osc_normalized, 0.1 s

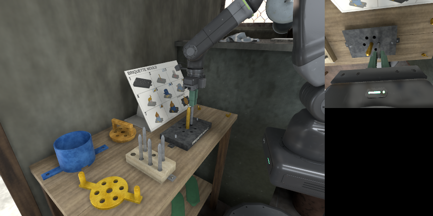R 474 -69 139, 0 0 -100, -26 -97 0, 11. Camera 332 614 418, 36 -84 -41, -92 -39 0

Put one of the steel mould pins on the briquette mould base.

[0.000, 0.000, -0.013, 0.000, 0.000, 0.000, 1.00]
